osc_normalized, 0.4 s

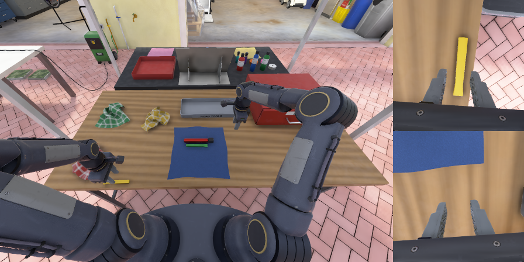R 569 -215 92, 1 0 -100, 100 0 1, 35. L 290 368 62, 0 0 -100, -100 0 0, 35. Base. Head 0 52. Camera 48 0 693, 62 0 -78, 0 -100 0

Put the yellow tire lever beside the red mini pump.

[0.000, 0.000, 0.000, 0.000, 0.000, 0.000, 0.37, -0.015, 0.034, -0.044, 0.000, 0.000, 0.000, 0.37, 0.000, 0.000, 0.000, 0.000, 0.000]
